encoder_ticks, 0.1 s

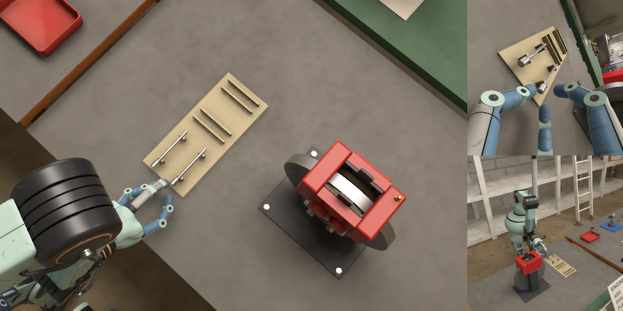R joints 21 70 134 -17 -92 53, 447 -106 809, 91 -5 -42, 17 -87 45, 28, tips 0 -22 147, 19 11 147, -19 10 146. Torso joints 322. Base. Camera 402 -332 1837, 18 15 -97, 64 -77 0
2292,2844,3571,1851,1005,2648,28,0,-22,147,19,11,147,-19,10,146,322,0,0,2048

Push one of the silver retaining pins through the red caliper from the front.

2289,2857,3544,1854,1019,2653,28,0,-22,147,19,11,147,-19,11,147,322,0,0,2048
